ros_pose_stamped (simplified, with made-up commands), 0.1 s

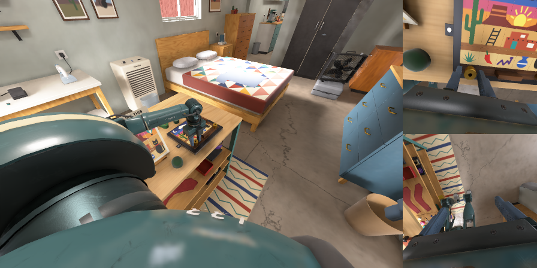R 356 -216 319, 0 0 -100, 0 -100 0, 110. L 446 384 53, 0 -1 -100, 99 -11 1, 36. Base. Head 39 44. Camera 93 52 573, 56 46 -69, 64 -77 0
right_pose: {position: {x: 0.3561, y: -0.2160, z: 0.3189}, orientation: {x: -1.000, y: 0.000, z: 0.000, w: 0.000}}
right_gripper: {position: 0.1100}
left_pose: {position: {x: 0.4464, y: 0.3844, z: 0.0534}, orientation: {x: 0.746, y: 0.666, z: -0.001, w: 0.005}}
left_gripper: {position: 0.0362}
base: {forward: 0.0000, left: 0.0000, turn_left: 0.000}
head: {pan: 0.689, tilt: 0.766}

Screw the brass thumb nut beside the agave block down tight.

right_pose: {position: {x: 0.3561, y: -0.2160, z: 0.3188}, orientation: {x: -1.000, y: 0.000, z: 0.000, w: 0.000}}
left_pose: {position: {x: 0.4467, y: 0.3841, z: 0.0533}, orientation: {x: 0.561, y: 0.828, z: -0.004, w: 0.005}}
base: {forward: -0.0001, left: 0.0000, turn_left: 0.000}
